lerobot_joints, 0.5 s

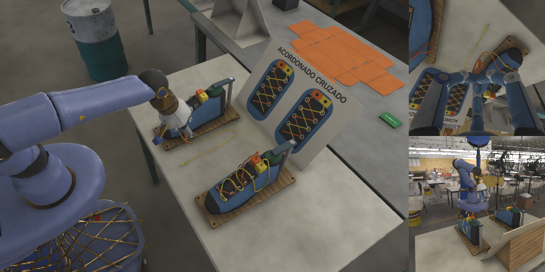R joints 88 34 89 109 -35 53 -80, 505 -120 194, 34 9 -94, -4 100 8, 0, tips 0 -6 135, 6 4 133, -6 4 134. Torso joints 453. Base. Camera 282 -611 856, 31 53 -79, 86 -51 0
{"j1.pos": 87.7, "j2.pos": 34.4, "j3.pos": 89.0, "j4.pos": 108.9, "j5.pos": -35.0, "j6.pos": 53.5, "j7.pos": -79.7, "grip.pos": 0, "thumb_x.pos": 0.0, "thumb_y.pos": -6.2, "thumb_z.pos": 134.6, "index_x.pos": 6.2, "index_y.pos": 4.0, "index_z.pos": 133.4, "middle_x.pos": -6.1, "middle_y.pos": 4.4, "middle_z.pos": 134.4, "t1.pos": 453.3, "forward.pos": 0.0, "left.pos": 0.0, "turn_left.pos": 0.0}

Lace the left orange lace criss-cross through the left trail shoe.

{"j1.pos": 65.2, "j2.pos": 45.8, "j3.pos": 66.0, "j4.pos": 101.0, "j5.pos": -46.4, "j6.pos": 63.7, "j7.pos": -84.8, "grip.pos": 0, "thumb_x.pos": 0.0, "thumb_y.pos": 1.3, "thumb_z.pos": 129.1, "index_x.pos": -2.3, "index_y.pos": -1.1, "index_z.pos": 126.8, "middle_x.pos": 3.4, "middle_y.pos": -2.1, "middle_z.pos": 126.8, "t1.pos": 453.4, "forward.pos": 0.0, "left.pos": -0.1, "turn_left.pos": 0.0}
